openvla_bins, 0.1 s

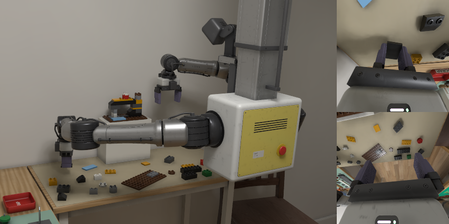R -3 -56 1965, -5 97 24, 85 -9 52, 94. L -435 219 1828, -5 97 25, 17 25 -95, 31. Base. Camera 734, 5 -97 -24

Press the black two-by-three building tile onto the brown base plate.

128 128 128 128 128 128 255 153 129 127 129 114 124 0 128 128 128
